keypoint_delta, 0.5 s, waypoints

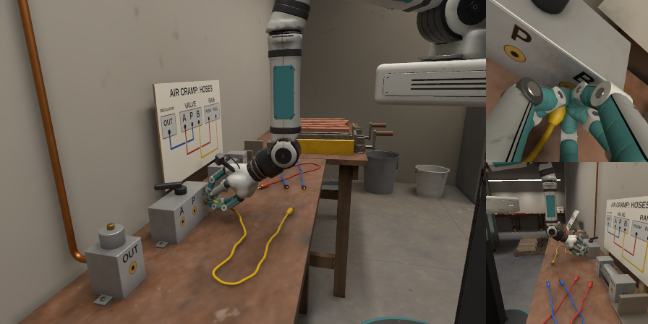R -100 325 808, -80 56 24, 44 26 86, 6, tips 0 -6 142, 6 1 142, 1 9 142, -8 15 142, -11 -11 141. Base. Camera 380, -1 27 96, 100 4 0

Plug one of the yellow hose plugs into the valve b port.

R502504498491495484511506521t500525479i466508466m483468465r519470470l527519472 B500500500
